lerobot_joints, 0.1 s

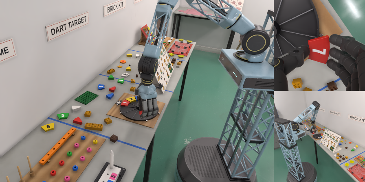R joints 17 58 43 112 -65 37 -48, 629 183 79, -1 3 -100, -44 90 4, 40, tips 0 -32 176, 30 28 177, 0 31 178, -30 29 178. Torso joints 633. Base. Camera 706 1174 826, -2 -85 -53, -100 -1 6
{"j1.pos": 16.7, "j2.pos": 58.3, "j3.pos": 42.8, "j4.pos": 112.2, "j5.pos": -64.6, "j6.pos": 37.4, "j7.pos": -47.7, "grip.pos": 26, "thumb_x.pos": 0.0, "thumb_y.pos": -32.4, "thumb_z.pos": 175.8, "index_x.pos": 30.3, "index_y.pos": 28.0, "index_z.pos": 177.4, "middle_x.pos": 0.0, "middle_y.pos": 30.8, "middle_z.pos": 178.0, "ring_x.pos": -30.3, "ring_y.pos": 28.6, "ring_z.pos": 177.9, "t1.pos": 633.0, "forward.pos": 0.0, "left.pos": 0.0, "turn_left.pos": 0.0}

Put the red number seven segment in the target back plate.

{"j1.pos": 19.9, "j2.pos": 58.5, "j3.pos": 41.7, "j4.pos": 116.1, "j5.pos": -69.0, "j6.pos": 35.2, "j7.pos": -52.3, "grip.pos": 17, "thumb_x.pos": 0.0, "thumb_y.pos": -28.6, "thumb_z.pos": 175.1, "index_x.pos": 30.3, "index_y.pos": 27.7, "index_z.pos": 176.9, "middle_x.pos": 0.0, "middle_y.pos": 26.8, "middle_z.pos": 177.2, "ring_x.pos": -30.3, "ring_y.pos": 28.6, "ring_z.pos": 178.2, "t1.pos": 632.6, "forward.pos": 0.0, "left.pos": 0.0, "turn_left.pos": 0.0}
